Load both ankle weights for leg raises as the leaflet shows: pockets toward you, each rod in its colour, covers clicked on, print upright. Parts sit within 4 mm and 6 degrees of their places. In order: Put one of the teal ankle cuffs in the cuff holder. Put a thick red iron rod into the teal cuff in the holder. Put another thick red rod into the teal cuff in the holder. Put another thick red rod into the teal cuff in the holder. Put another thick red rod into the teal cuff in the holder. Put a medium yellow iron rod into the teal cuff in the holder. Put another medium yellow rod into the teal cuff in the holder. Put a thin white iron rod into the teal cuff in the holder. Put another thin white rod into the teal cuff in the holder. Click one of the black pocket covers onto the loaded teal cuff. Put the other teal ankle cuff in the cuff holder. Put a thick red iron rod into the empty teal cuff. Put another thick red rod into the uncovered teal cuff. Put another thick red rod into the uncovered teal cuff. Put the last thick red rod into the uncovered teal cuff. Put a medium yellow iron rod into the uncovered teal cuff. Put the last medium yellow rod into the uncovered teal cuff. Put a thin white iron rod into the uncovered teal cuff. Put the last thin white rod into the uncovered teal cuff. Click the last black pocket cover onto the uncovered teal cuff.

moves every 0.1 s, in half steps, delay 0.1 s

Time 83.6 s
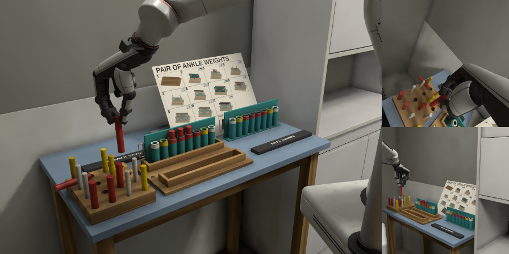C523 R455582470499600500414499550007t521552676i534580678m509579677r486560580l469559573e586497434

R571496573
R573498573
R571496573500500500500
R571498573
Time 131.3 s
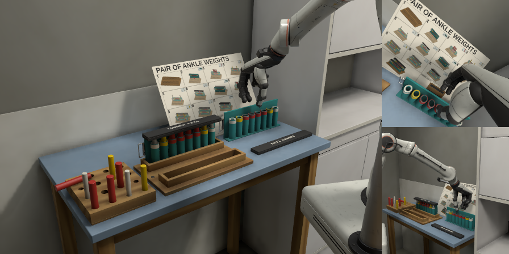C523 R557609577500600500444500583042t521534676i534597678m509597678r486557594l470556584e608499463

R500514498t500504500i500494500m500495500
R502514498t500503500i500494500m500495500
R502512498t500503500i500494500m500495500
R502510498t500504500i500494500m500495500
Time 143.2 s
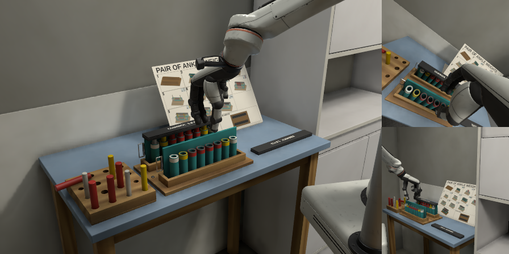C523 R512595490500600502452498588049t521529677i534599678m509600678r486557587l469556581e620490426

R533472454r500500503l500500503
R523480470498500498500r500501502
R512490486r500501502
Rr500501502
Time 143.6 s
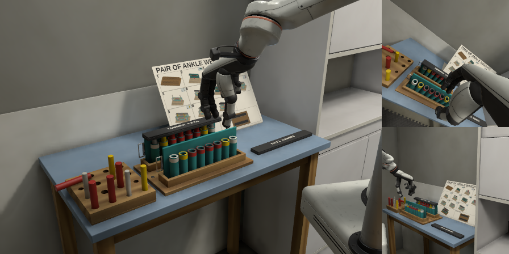C523 R519588480500600502452498588050t522530677i534602678m509602678r486556592l469556585e633491421

Rl501500500
hold
hold
hold
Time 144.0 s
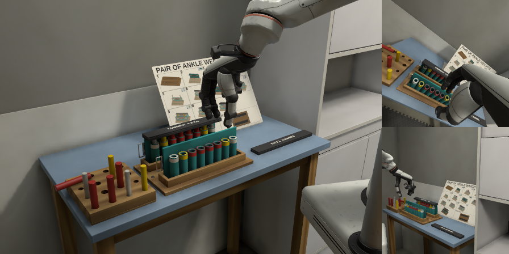C523 R519588480501600502452499588050t522531677i534602678m509602678r486557594l470556585e632491421

Rt500499500i500502501
Rt500489502i498513503m499489495
Rt499473502i494529502m498466467
Rt500461499i490537498m499464446
Rt500468497i490530495m500478445
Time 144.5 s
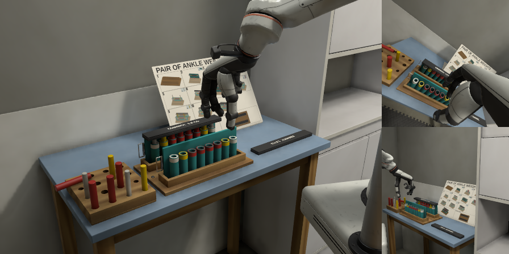C523 R519588480501600502452499588067t521512679i530625681m507575656r486557594l470556585e632491421

Rt500479496i493517496m501493467
Rt500491498i497507498m501497486
Rm501499491
hold
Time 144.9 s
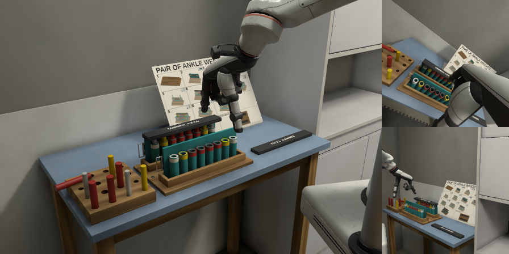C523 R519588480501600502452499588099t521484675i521647677m509561609r486557594l470556585e632491421

R498498500t500511501i500496501
R492496499t500512501i500492501
R486496498t500512501i500489501
R486494498500498500500t500511500i500493499
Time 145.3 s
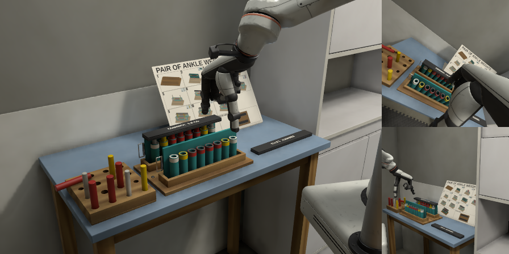C523 R517588480501600502452499588081t521496676i521635680m509562606r486557594l470556585e630491422

R482496499t500513500i500496498
R478502500t500512500i500494499
R471504499500498500500t500513500i500490500
R471506497t500512500i500489500
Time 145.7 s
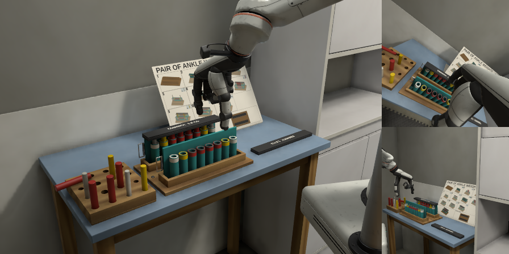C523 R512588479502600502451499587062t521511677i521626678m509562606r486557594l470556585e625490424

R467506497498498502500t500510498i500489500
R465510498498496502500t500509494i500489497
R463510498t501509486i500489490
R459510497500498500500t501508484i501488482
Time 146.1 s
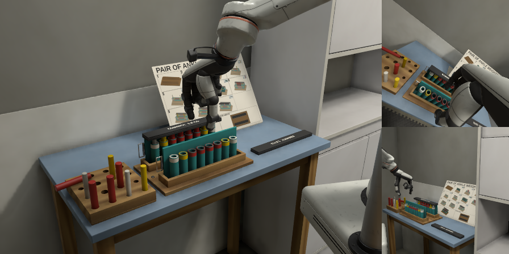C523 R504591478501600501449500586039t522525670i522610674m509562606r486557594l470556585e618490426

R457508497500496500500t500502492i502489482
R457510495t501505491i502490489
R457510495498496502500t502510494i502491496
R457510497i498505507
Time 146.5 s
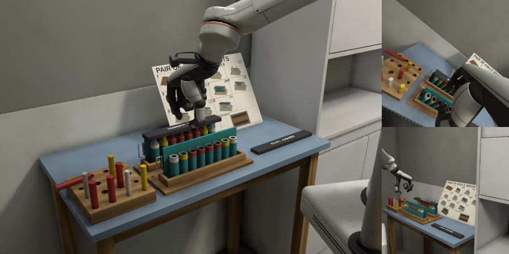C523 R494593477502600500447501585024t524533656i524596657m509562606r486557594l470556585e608491429

R457510499500498502500t501510497i499504505m500500497r500501498l500500498
R457510497500496502500t500497500i501496498m500499500r500501500l500499500
R457510495t500501500i502492494m500500501l500500501
R459508495498498502500t500498501i500500499l500500501
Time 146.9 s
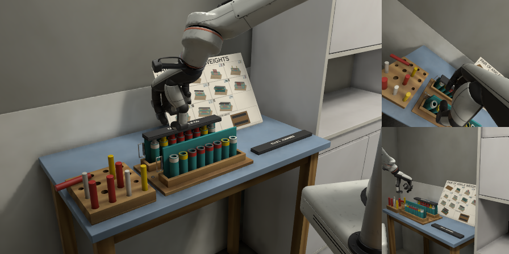C523 R484596477502600500445501583019t524538654i524594658m509561605r486557593l470555585e599492431

R457510497498496502500t501506499i500501498m500500499r500500499l500501499
R457510497t500500501i500498499m499500500r500499500l501500500
R457510497500496500500t500499500i501495498m500500499l501500500
R457508497t500501499i501493498m500500497r500500498l500500498
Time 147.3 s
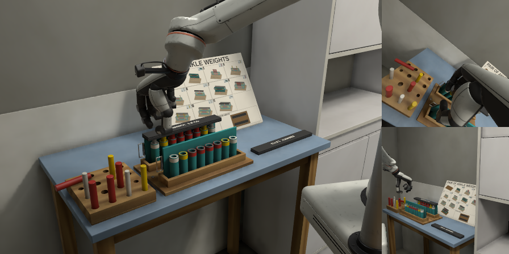C523 R474598476502600499443502582016t524540655i524593657m508562605r486557593l470556585e590495432

R455510497500498502500t500501500i500499500m500500501r500500501l500499500
R457510495498496502500t500502499i500498499m500500501r499500500l500500499
R457510495t500500501i499502501m500500502r500500502l500500501
R457508497500498502500
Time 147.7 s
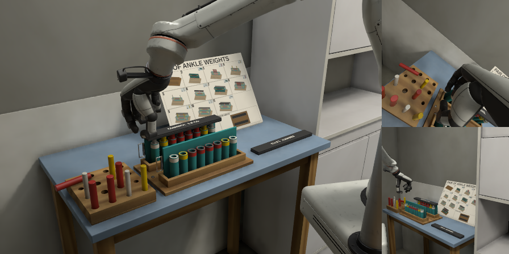C523 R465600475502600498441503581013t524542654i525591656m509561605r486557593l470555584e583498433

R457510497500496502500
R457510497
R457510497500498502500
R457510495500496502500
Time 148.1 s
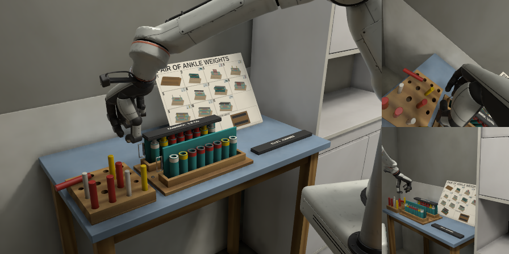C523 R453603474502600499439503579014t524541655i524592657m509561605r486557594l469555584e572504435

R457510497498496500500
R457508497
R457508497500498502500
R457510495500496502500
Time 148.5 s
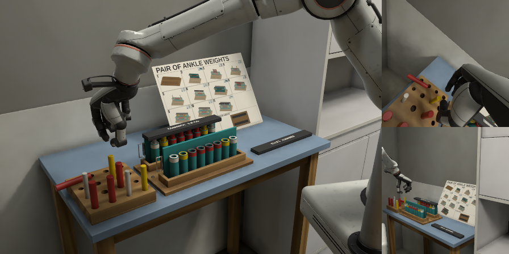C523 R443606473503600498437504578014t524541655i524592657m509561605r486557594l469555584e564510436

R446512495498496502500
R424518494498494502500
R426532494
R450554494500496502500
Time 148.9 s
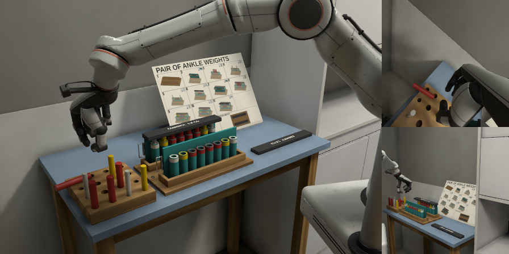C523 R429611472504600497434505575014t524541655i524592657m509561605r486557594l469556584e552522437

R477568498
R494578501
R502572502
R504556499
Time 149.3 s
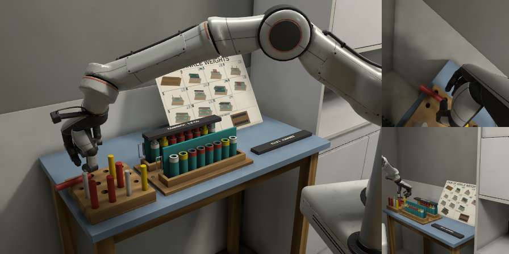C523 R425625471503600497434504575014t524541655i524592657m509561605r486557594l469556584e547528437

R504532499
R504512499
hold
R502496500500500500500
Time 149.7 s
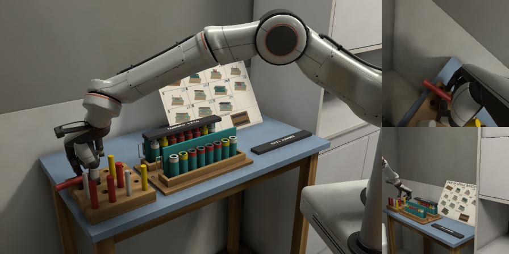C523 R425632471502600497434504575014t524541655i524592657m509561605r486557594l469556584e546530437

R502498500
hold
R500500502
R498504502
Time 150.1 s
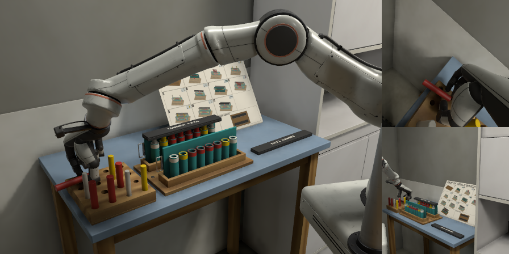C523 R425632472503600497434504575014t524541655i524592657m509561605r486557594l469556584e546530438

R500506502
R502504500
hold
R502500500
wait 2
R502502500
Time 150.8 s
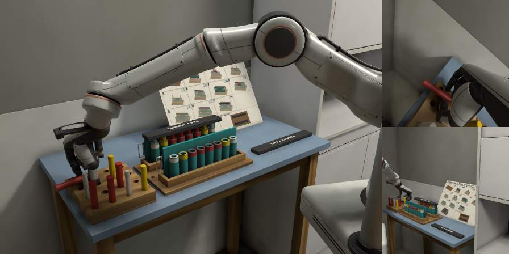C523 R425633472502600497434504575014t524541655i525592656m509561605r486557594l469556584e545531438

Ri500501501
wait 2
Rt500505500i500496501
hold
Ri500495501
R504504497t500503500i501495500
Ri501495500
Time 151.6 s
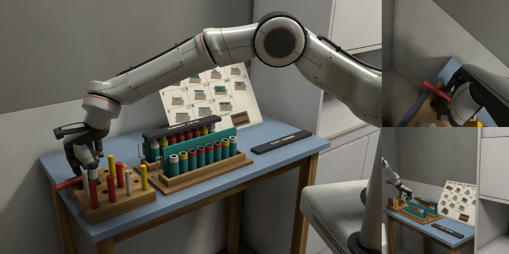C523 R425633472502600497434504575008t525546655i525588657m509561605r486557594l469556584e545531438

Ri501495500
Rt500503500i500496501
Rt500501498i500498499r500500499
Rt501508496i501493497m500500497r500501496l501500497
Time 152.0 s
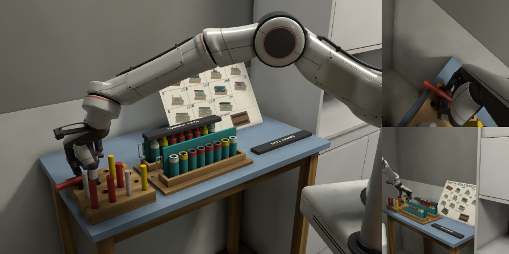C523 R425633472502600497434504575004t525547655i526583656m509561605r486557594l469556584e545531438

Rt501513493i502488493m500500495r500500496l501501496
Rt501515493i502487493r500500496
Rt502516494i503486494m500500495r499500496l501501496
Rt502515494m500500496r499500496
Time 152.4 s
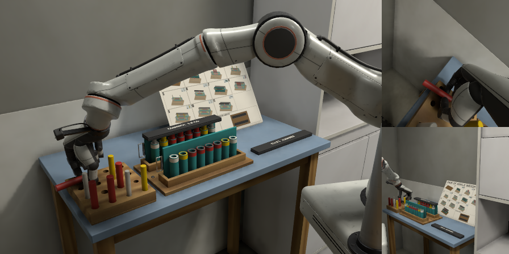C523 R425633472503600497434504575001t524549653i526582655m509561600r486557589l470556580e545531438

Ri502486494m500500496r500501496l501501497
R502500500i501486493m500500496r500501496l500501497
R502498500m500500496r500501496l500501497
R502494500m500500496r500501496l500501497
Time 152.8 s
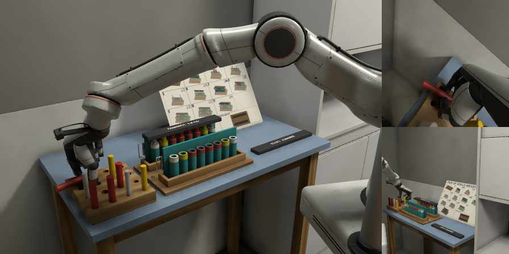C523 R425633472503600497434504575001t524549654i526582655m509562595r486558584l470558576e545531438

R502488500m500501496l500501497
R502478500r499502498
R502468500
R502460500m500502499r499502498
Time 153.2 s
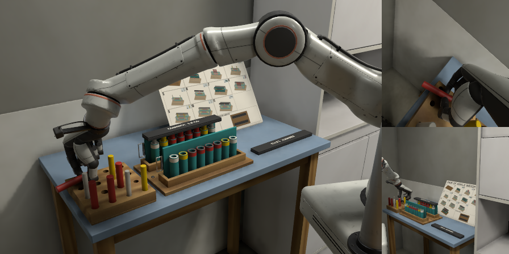C523 R425631472503600497434504575001t524550654i526582656m509563590r486559581l469559573e546530437

R502448500
R500438500
R502434500
R502432500
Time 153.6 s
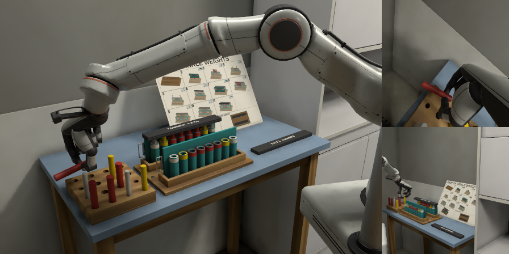C523 R425621472503600497434504575002t524550654i526582656m509564589r485560580l469559572e548527437

R502440502
R504450501
R512466502496504499500
R519478505492510499500
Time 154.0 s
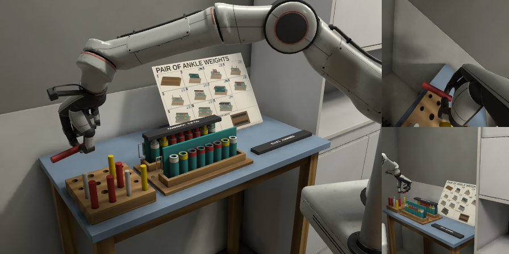C523 R425609472503600497434504575002t524550654i526582656m509564589r485560580l469559572e550524437

R530486509486516498500
R540494510479522495500
R546500511477524496500
R549504512475526496500
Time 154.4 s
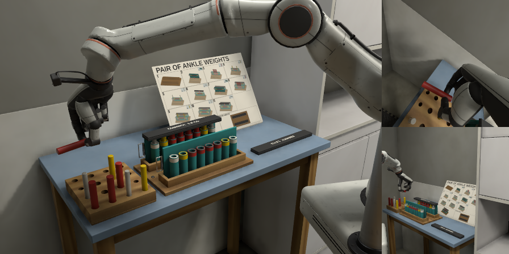C523 R431606473503599487443513581002t524550654i526582656m509564589r485560580l469559572e553521439

R548500508475526496500
R550500508475528494500
R549498504477528494500
R549498504477526494500
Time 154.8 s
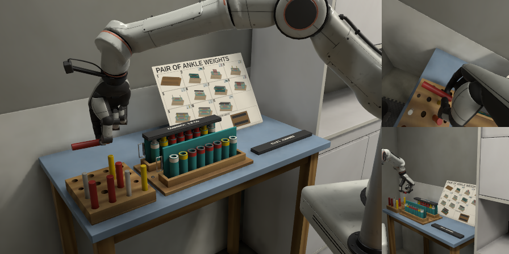C523 R442607474501594466464532587002t524550654i526582656m509564589r485560580l469559572e558517443

R547496500477526494500
R545494501477528494500
R544494499477528494500
R544492499477526494500
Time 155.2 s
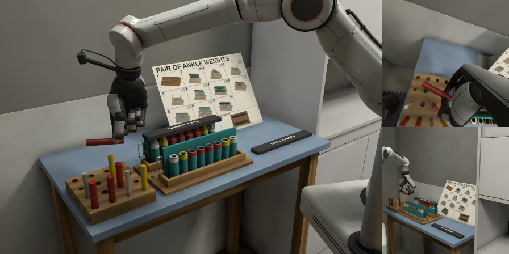C523 R452606473496586450484549586002t524550654i526582656m509564589r485560580l469559572e562514446

R542492495477526494500
R540492495477526494500
R539490493477526494500
R539488493479528493500
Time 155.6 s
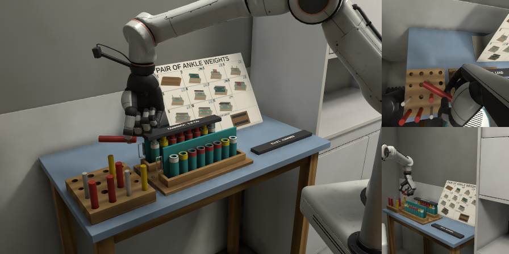C523 R460604472487577437503563577002t524550654i526582656m509564589r485560580l469559572e567511448

R539488491479528493500
R537488492477526494500
R535488492477526494500
R533488492477526494500
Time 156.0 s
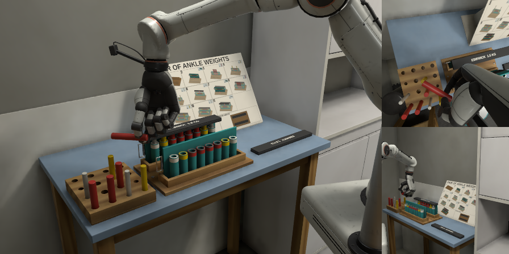C523 R467601470476566429522575562002t524550654i526582656m509564589r485560580l469559572e571508450

R533486490477526494500
R531484493477526494500
R529486491477526494500
R527486491477526494500
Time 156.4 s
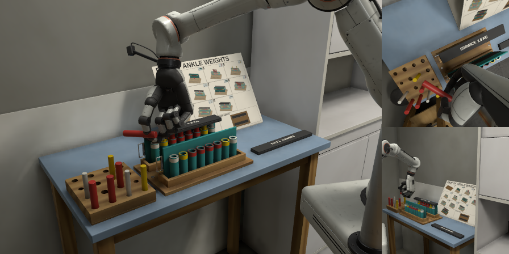C523 R473598468463555425536583542002t525550654i526582656m509564589r485560580l469559572e576505451

R527486491477526494500
R527484491477526494500
R525484492477526494500
R523486494477526494500
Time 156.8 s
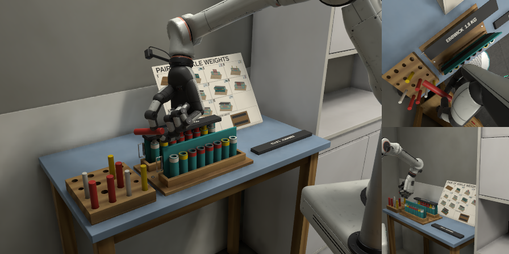C523 R477595466450543425547586518002t525550654i526582656m509564589r485560580l469559572e581503452

R521486494477526494500
R521484494477524496500
R519484495477524496500
R518484497477526496500
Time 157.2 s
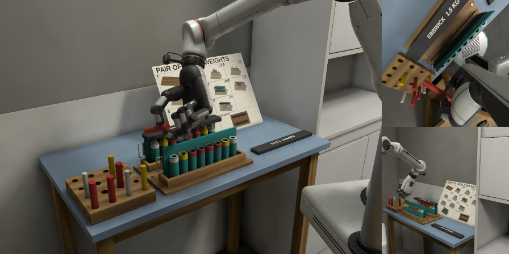C523 R481591465436532430552585492002t525550654i526582656m509564589r485560580l469559572e585501452

R518486497475526494500
R518486499475524494500
R516486501475524496500
R516486501475524496500
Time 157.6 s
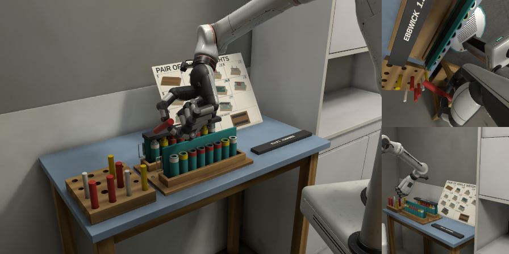C523 R483588466426524438552580469002t525550654i526582656m509564589r485560580l469559572e588500452

R516486501475524496500
R515486504475524498500
R513488506475524498500
R513488508475524496500
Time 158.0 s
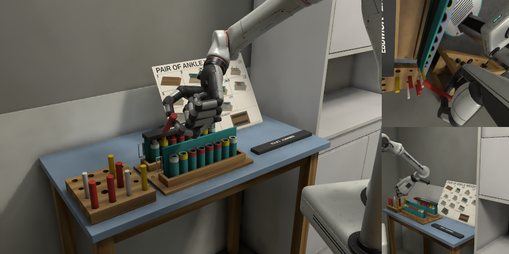C523 R486585467414515451545568442002t525550654i526582656m509564589r485560580l469559572e593498452

R514488510475524496500
R516488512475524498500
R514490512474524500500
R514490514474524500500
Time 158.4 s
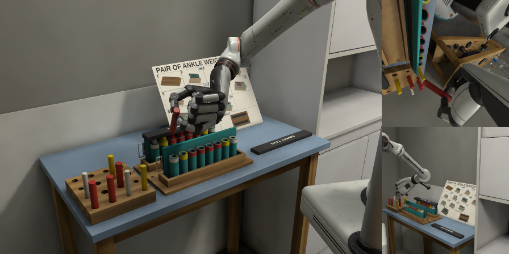C523 R488582471406509466533554422002t525550654i526582656m509564589r485560580l469559572e596497452

R515490516474524500500
R517492517474524500500
R517492519474524500500
R515492520474522500500
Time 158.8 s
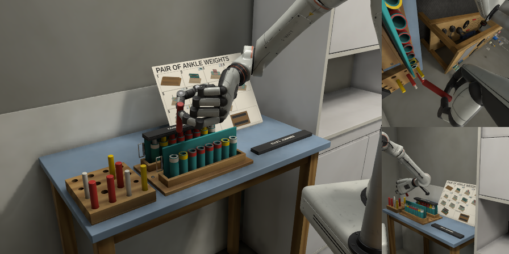C523 R490581475402504481519538410002t525550654i526582656m509564589r485560580l469559572e598497452

R518492521474522502500
R518494523472524503500
R520494525472524503500
R520496525474522504500
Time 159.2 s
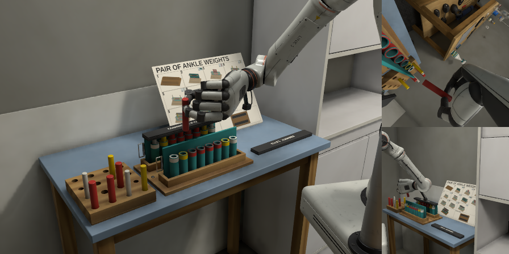C523 R493580481400502498502518402002t525549654i526582656m509564589r485560580l469559572e600496453

R518504521478518504500
R513512516484514503500
R510520511490510502500
R507526505
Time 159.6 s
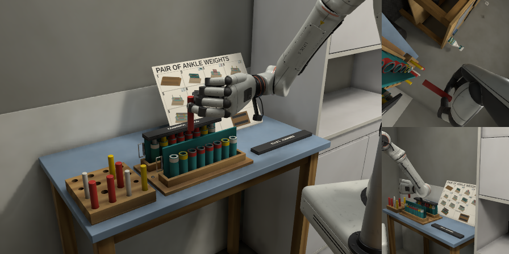C523 R497581487401500513487500401002t525549654i526582656m509564589r485560580l469559572e600497456

R504522499
hold
hold
hold
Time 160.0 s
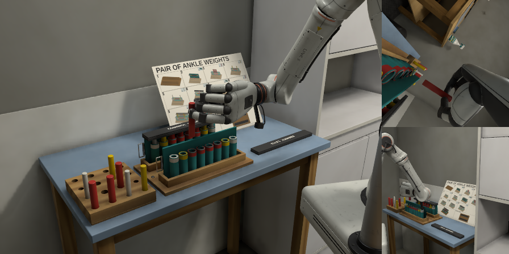C523 R497585488401500514486499401002t525549654i526582656m509564589r485560580l469559572e599499458

hold
R502512502
R503524504
R502532502
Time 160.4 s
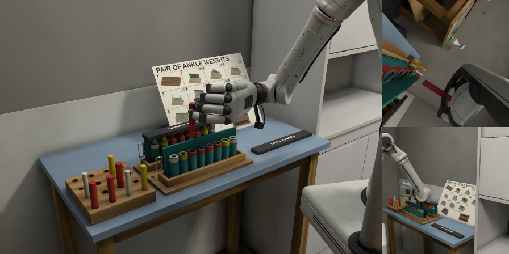C523 R497587488401501514486500401002t525549654i526582656m509564589r485560580l469559572e598500460

R502532500
R502530500
R502524500
R504512499
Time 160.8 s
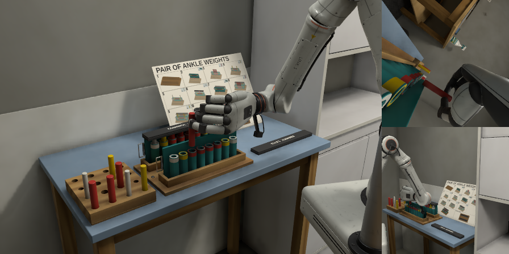C523 R497594488401500514486499401002t525549654i526582656m509564589r485560580l469559572e595503466

R504502497
hold
Rt501514494i503485492r500501499
hold
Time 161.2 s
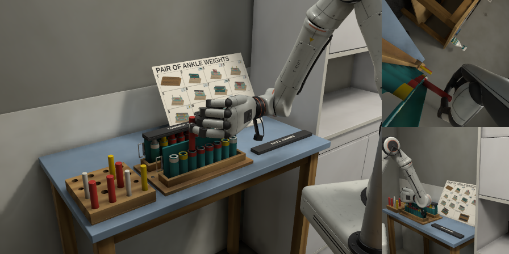C523 R497596488401500514486499401002t525549654i526582656m509564589r485560580l469559572e595503466

hold
hold
R502500498
R502504498
R502508500
